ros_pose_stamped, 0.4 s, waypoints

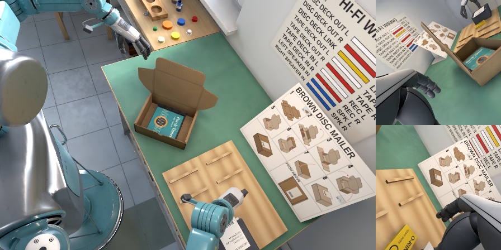R 538 -338 908, 8 -20 -98, 98 22 4, 84, tips 15 -3 125, 21 95 127, 4 97 125. L 502 318 933, 12 -12 -98, -70 69 -18, 80, tips 15 1 125, 21 -94 126, 4 -94 126. Base. Camera 287 -311 1660, 32 33 -89, 87 -46 14
right_pose: {position: {x: 0.5384, y: -0.3377, z: 0.9082}, orientation: {x: 0.623, y: 0.775, z: -0.051, w: 0.095}}
right_gripper: {position: 0.0838}
right_thumb: {thumb_x: 0.0152, thumb_y: -0.0028, thumb_z: 0.1251}
right_index: {index_x: 0.0206, index_y: 0.0950, index_z: 0.1273}
right_middle: {middle_x: 0.0045, middle_y: 0.0971, middle_z: 0.1252}
left_pose: {position: {x: 0.5016, y: 0.3181, z: 0.9329}, orientation: {x: -0.384, y: 0.919, z: -0.082, w: 0.033}}
left_gripper: {position: 0.0800}
left_thumb: {thumb_x: 0.0149, thumb_y: 0.0008, thumb_z: 0.1245}
left_index: {index_x: 0.0212, index_y: -0.0941, index_z: 0.1259}
left_middle: {middle_x: 0.0037, middle_y: -0.0941, middle_z: 0.1257}
base: {forward: 0.0000, left: 0.0000, turn_left: 0.000}

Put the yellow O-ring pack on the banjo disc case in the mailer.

right_pose: {position: {x: 0.5374, y: -0.3342, z: 0.8950}, orientation: {x: 0.624, y: 0.774, z: -0.052, w: 0.095}}
right_gripper: {position: 0.0840}
right_thumb: {thumb_x: 0.0151, thumb_y: -0.0019, thumb_z: 0.1252}
right_index: {index_x: 0.0209, index_y: 0.1004, index_z: 0.1256}
right_middle: {middle_x: 0.0044, middle_y: 0.0954, middle_z: 0.1252}
left_pose: {position: {x: 0.5017, y: 0.3180, z: 0.9330}, orientation: {x: -0.384, y: 0.919, z: -0.082, w: 0.034}}
left_thumb: {thumb_x: 0.0150, thumb_y: 0.0007, thumb_z: 0.1245}
left_index: {index_x: 0.0211, index_y: -0.0943, index_z: 0.1259}
left_middle: {middle_x: 0.0037, middle_y: -0.0944, middle_z: 0.1258}
base: {forward: 0.0000, left: 0.0002, turn_left: 0.000}
